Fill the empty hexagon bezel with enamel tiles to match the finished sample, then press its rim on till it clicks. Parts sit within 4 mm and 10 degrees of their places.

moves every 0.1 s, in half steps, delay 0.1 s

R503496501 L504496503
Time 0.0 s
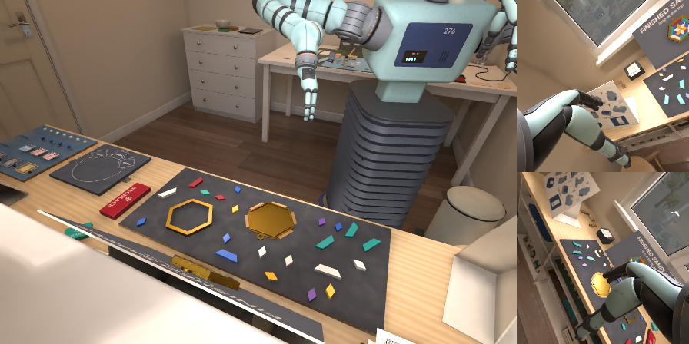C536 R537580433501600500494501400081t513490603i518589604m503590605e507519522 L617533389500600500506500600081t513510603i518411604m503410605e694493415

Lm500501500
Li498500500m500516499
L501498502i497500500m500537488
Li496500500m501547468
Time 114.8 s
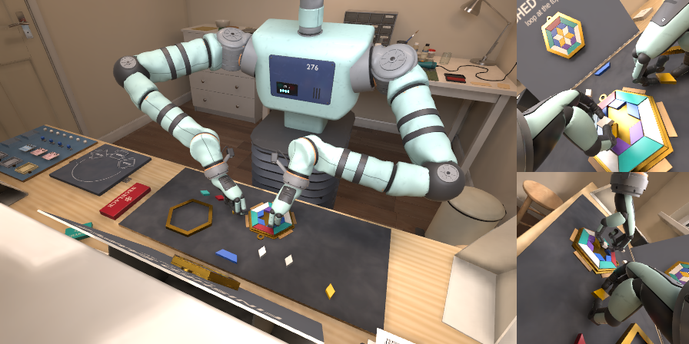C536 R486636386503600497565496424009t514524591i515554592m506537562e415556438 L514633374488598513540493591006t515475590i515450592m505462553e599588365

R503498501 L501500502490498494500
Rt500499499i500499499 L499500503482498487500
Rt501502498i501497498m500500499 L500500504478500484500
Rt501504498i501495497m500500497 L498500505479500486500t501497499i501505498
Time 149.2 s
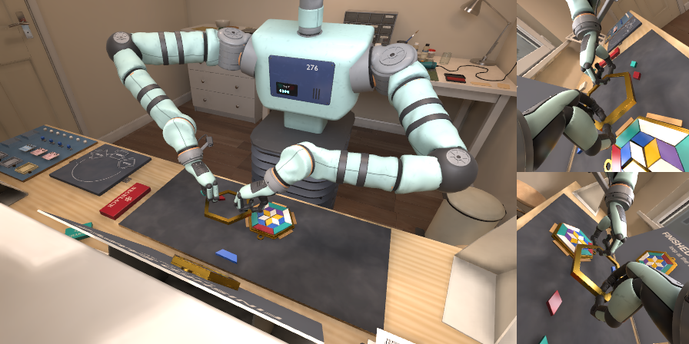C536 R475625385507599490558488419001t515528590i516546592m505537553e410546449 L501625374487599499599513509001t515473591i516455592m506463554e601576359

R589504499 L589506499
R580506499 L580508499
R570506500500502500500 L570508500
R552506500 L552506500
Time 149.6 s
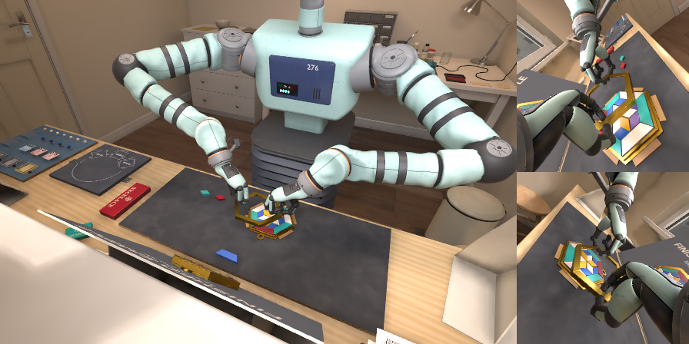C536 R493627385507599491557489419001t515528590i516546592m505537553e415557438 L518627373487599499599513509002t515473591i516455592m506463554e618572363

R534502501 L534504501
R520500503 L521502501
R510498502 L510500502
R505498502 L504498503
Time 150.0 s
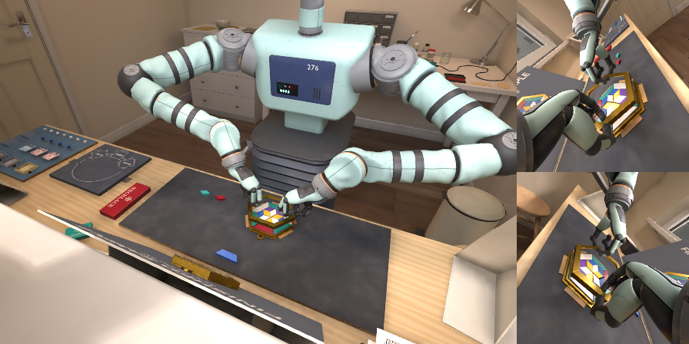C536 R498628385507599491557489419001t515528590i516546592m505537553e418561435 L524628373488599499599512509001t515473591i516455592m506463554e623571364

hold
L501496502
hold
hold
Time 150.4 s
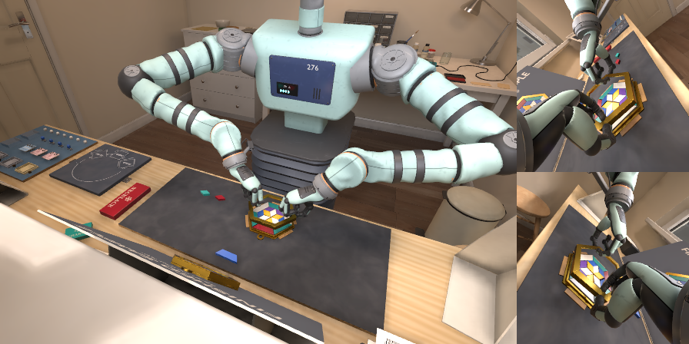C536 R499628385507599491557488419001t515528590i516546592m505537553e418561435 L524628373488599499599512509001t515473591i516455592m506463554e623570364

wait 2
R498498501 L499498503
hold
R499496503
hold
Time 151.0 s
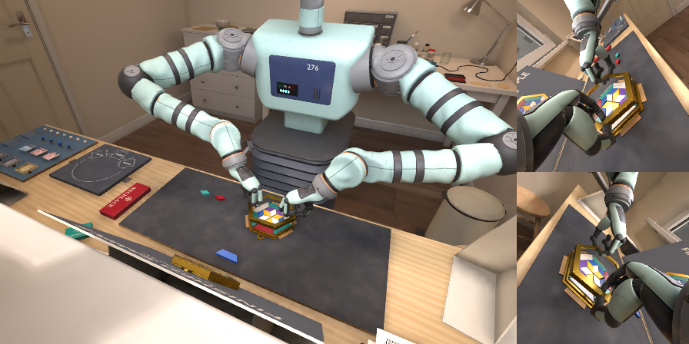C536 R499628385507599491557488419001t515528590i516546592m505537553e418561435 L524628373488599499599512509001t515473591i516455592m506463554e623571364

hold
R501502502503500501500 L501500502498502496500
R501506502505502504500 L500504500499504494500
R501508502507502505500 L500506500501502493500
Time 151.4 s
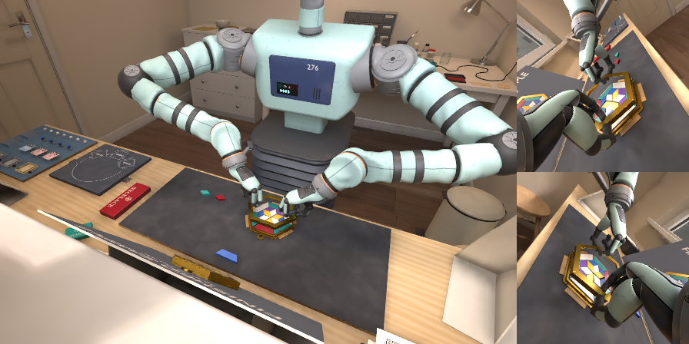C536 R499629385506600492557490418001t515528590i516546592m505537553e419561434 L524629373490599499599510508001t515473591i516455592m506463554e622570364

R501510502506500504500 L500508500500500491500
R499508503504500503500t500503500i501494497 L499508503
R499506503 L499508503
R501506502 L501508502500500500500
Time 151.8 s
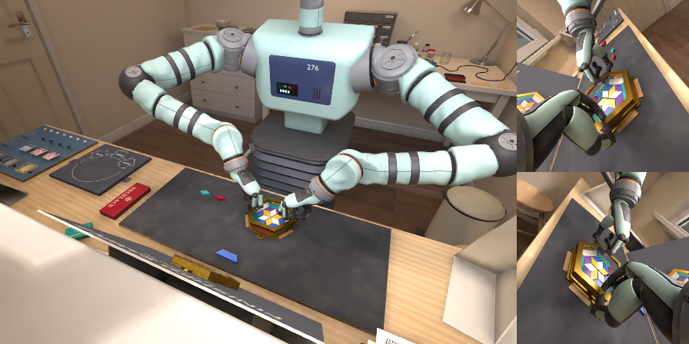C536 R498631385503600496557495418000t515529590i516546592m505537553e420561432 L524631373494600499600506508001t515473591i516455592m506463554e620571363

R501506502 L501506502
R501504502 L501504502
R501502502t500502499i501496497 L501504502t501496498i500504498m500499499
Rt500501500i500499499 Lt500499499i500501499m500500499
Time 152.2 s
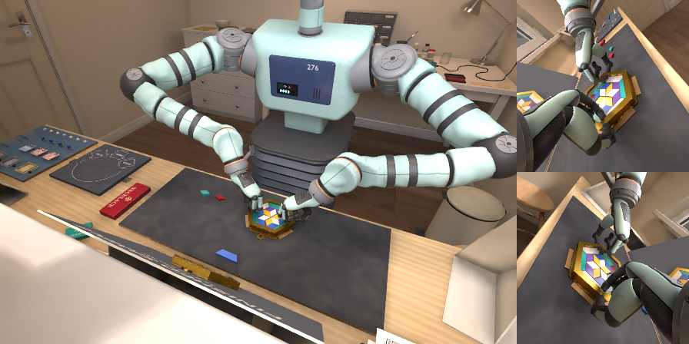C536 R498633385503600496557495418000t515528590i516545592m505537553e420562432 L524633373494600499600506508001t515473590i516455592m506463553e620572363

Rt500499500i500501500 Lt500501500i500499500m500501500
Ri500501500 Lt500502500m500501501
Rt500498500i500502500 L499498503t500502500i500498500
Rt500497500i500503500 Lt500503500i500497500
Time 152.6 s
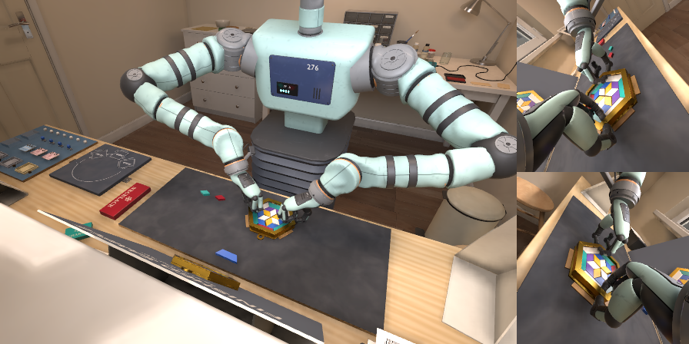C536 R499633385503600496557495418002t515527590i516546592m505537553e420563432 L524633373494600499600506508003t515474590i516454591m506463553e620572363

R499498503t500494501i499507500m500500501 Lt499504501i499493501m500500501
Rt500496500i499509500m500499505e501494497 Lt500502500i499491500m500500505
Rt500499500i498508500m500499506 Lt499499500i498492501
Rt500502500i499504500m500499506 Lt500497500m500500505
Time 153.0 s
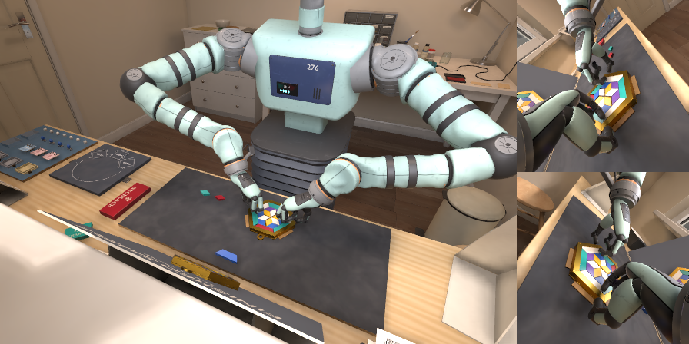C536 R498633385503600496557495418010t514523590i515554591m505536556e420562432 L524633373494600499600506508010t515478591i516447591m506464557e620572363

Ri500499500m500500505 Li499499501m499500504
R501494502 L501494502
R501490502t500502500 L501490502501500497500t500498500i500502500m500500502
R501488502501500502500t500504500i500495500 L501490502t500496500i501505500
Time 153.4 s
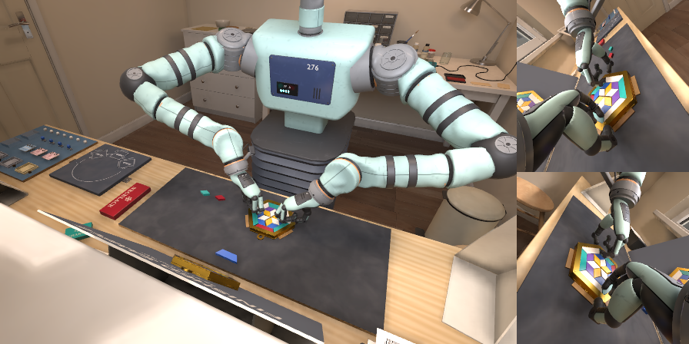C536 R498633385503600496557495418009t514524591i515555591m505536562e420561432 L524633373494600499600506508008t515475591i514444592m505464561e620571363

R501490502503500501500 L501492502499500498500i501506500m500500501
R501496502i500495500 L498494501499500498500i501505500
Rt500502500i500495500 L498498501i500505500
R499500503i500495500 Lt500499500i500505500
